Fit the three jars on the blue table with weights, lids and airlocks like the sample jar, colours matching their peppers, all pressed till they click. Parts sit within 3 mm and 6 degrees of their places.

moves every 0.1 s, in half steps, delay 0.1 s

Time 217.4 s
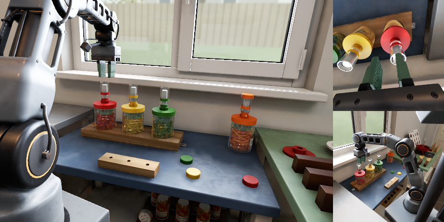C515 R441524448500600500403500524027e436472361

R563548415
R565552416
R565552416
R566552418
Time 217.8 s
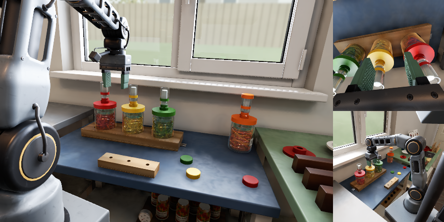C515 R455532429500600500403500524057e438467347

R567552422
R571552427
R575554431
R579554436
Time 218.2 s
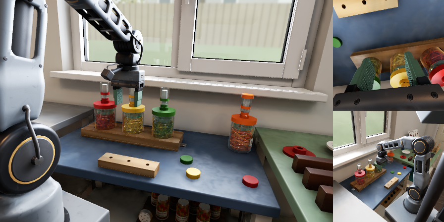C515 R469543412500600500403500524057e439465338

R585554441500500500500
R587554447
R590552450
R593552453
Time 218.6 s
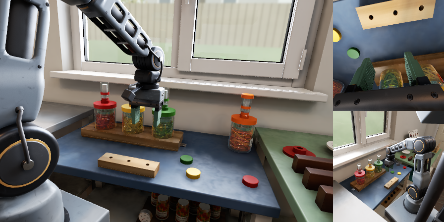C515 R486555399499600500403499524057e442465338

R594552455
R595552456
R594552457
R590550459
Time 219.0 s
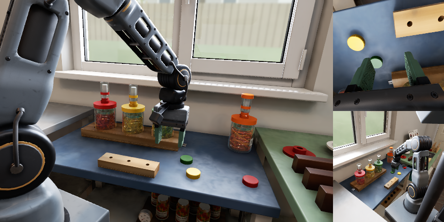C515 R505565389499600500403499524057e453468343

R574542465
R555530474
R532516487
hold
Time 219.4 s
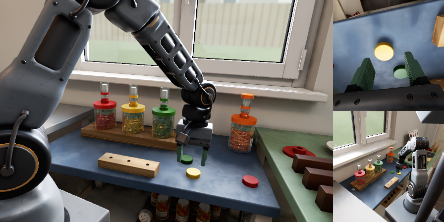C515 R521574382500600500403500524057e464473346

hold
hold
hold
R499510501500500500494
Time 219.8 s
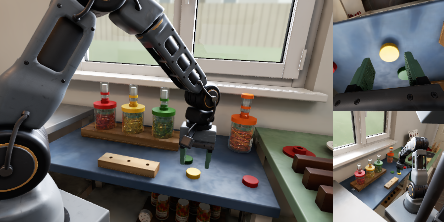C515 R522575381500600500403500524057e465473346

R497522500
R497534500
R500538500
R500532500
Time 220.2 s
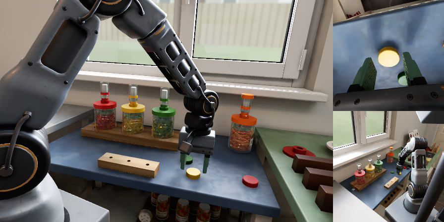C515 R522580381500600500403500524051e466474347

R500522500
hold
hold
R500500500
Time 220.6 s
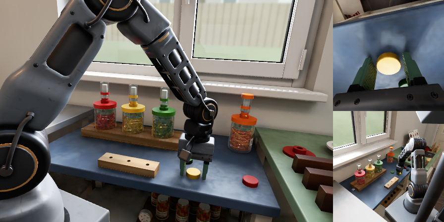C515 R522584381500600500403500524051e469476349

R500500500500500500477
hold
hold
hold
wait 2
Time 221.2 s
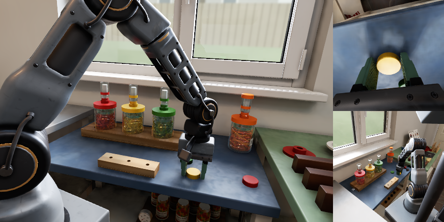C515 R522584381500600500403500524041e469476349

hold
hold
R499488501
R497468503
R491444511
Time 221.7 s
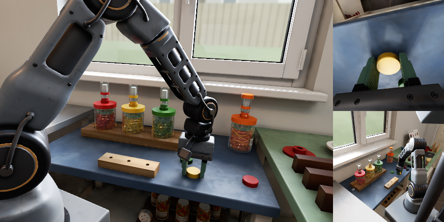C515 R522582381500600500403500524040e469476348

R479426525
R464416541
R454420553
R448428561
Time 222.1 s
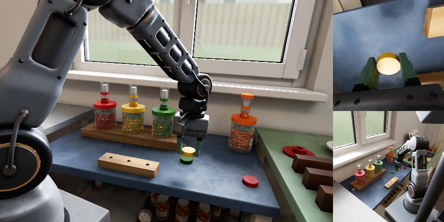C515 R516567387500600500403500524040e460471346

R442434567
R439438570
R440440571
R442440570
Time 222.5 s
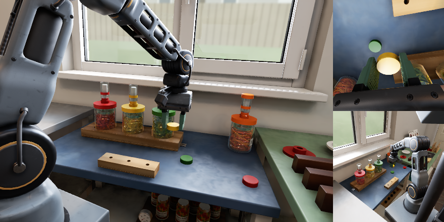C515 R504553401500600500403500524040e452468345

R440440568
R439440570
R440440571
R440440571
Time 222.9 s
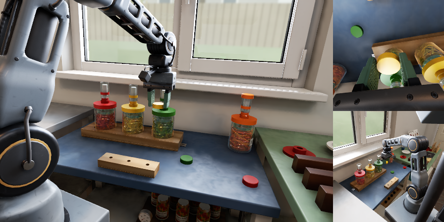C515 R491540416500600500403500524040e447468347

R440440571500500500500
R440440571
R440442571
R440450568
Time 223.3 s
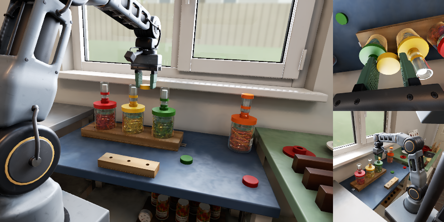C515 R479528431500600500403500524040e445469352

R443462565
R454484553
R472510534
R486520518
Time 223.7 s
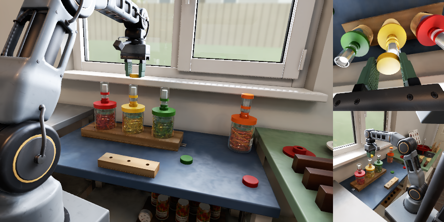C515 R469521442500600500403500524040e444473361

hold
R499504501
hold
hold
R500514497
